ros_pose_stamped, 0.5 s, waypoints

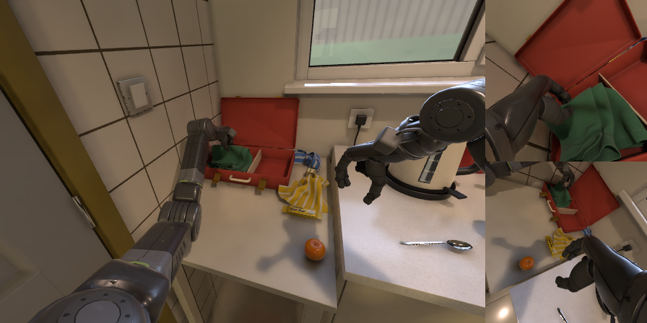R 514 142 1051, 0 0 -100, 43 90 0, 46, tips 15 17 124, 24 77 125, 6 78 125, -10 40 66, -21 39 60. L 614 671 962, 33 15 -93, -85 -39 -36, 4, tips 15 -34 124, 23 -52 126, 8 -54 125, -10 -43 56, -22 -42 51. Base. Head 44 26. Camera 115 68 1337, 59 63 -50, 69 -72 -7
right_pose: {position: {x: 0.5140, y: 0.1419, z: 1.0507}, orientation: {x: -0.221, y: -0.975, z: 0.001, w: 0.001}}
right_gripper: {position: 0.0458}
right_thumb: {thumb_x: 0.0147, thumb_y: 0.0166, thumb_z: 0.1244}
right_index: {index_x: 0.0236, index_y: 0.0771, index_z: 0.1255}
right_middle: {middle_x: 0.0063, middle_y: 0.0775, middle_z: 0.1254}
right_ring: {ring_x: -0.0098, ring_y: 0.0398, ring_z: 0.0665}
right_little: {little_x: -0.0210, little_y: 0.0393, little_z: 0.0598}
left_pose: {position: {x: 0.6136, y: 0.6707, z: 0.9621}, orientation: {x: -0.829, y: 0.529, z: -0.099, w: 0.154}}
left_gripper: {position: 0.0040}
left_thumb: {thumb_x: 0.0146, thumb_y: -0.0341, thumb_z: 0.1239}
left_index: {index_x: 0.0232, index_y: -0.0522, index_z: 0.1258}
left_middle: {middle_x: 0.0075, middle_y: -0.0539, middle_z: 0.1250}
left_ring: {ring_x: -0.0100, ring_y: -0.0431, ring_z: 0.0560}
left_little: {little_x: -0.0217, little_y: -0.0415, little_z: 0.0509}
base: {forward: 0.0000, left: 0.0000, turn_left: 0.000}
head: {pan: 0.771, tilt: 0.451}

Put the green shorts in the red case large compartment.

right_pose: {position: {x: 0.5137, y: 0.1414, z: 1.0516}, orientation: {x: -0.221, y: -0.975, z: 0.001, w: 0.001}}
right_gripper: {position: 0.0457}
right_thumb: {thumb_x: 0.0148, thumb_y: 0.0157, thumb_z: 0.1244}
right_index: {index_x: 0.0236, index_y: 0.0769, index_z: 0.1255}
right_middle: {middle_x: 0.0063, middle_y: 0.0783, middle_z: 0.1254}
right_little: {little_x: -0.0207, little_y: 0.0393, little_z: 0.0599}
left_pose: {position: {x: 0.6293, y: 0.6775, z: 0.9581}, orientation: {x: -0.826, y: 0.527, z: -0.108, w: 0.168}}
left_gripper: {position: 0.0000}
left_thumb: {thumb_x: 0.0172, thumb_y: -0.0537, thumb_z: 0.1166}
left_index: {index_x: 0.0207, index_y: -0.0411, index_z: 0.1213}
left_middle: {middle_x: 0.0053, middle_y: -0.0445, middle_z: 0.1198}
left_ring: {ring_x: -0.0101, ring_y: -0.0433, ring_z: 0.0558}
left_little: {little_x: -0.0211, little_y: -0.0407, little_z: 0.0517}
head: {pan: 0.768, tilt: 0.451}
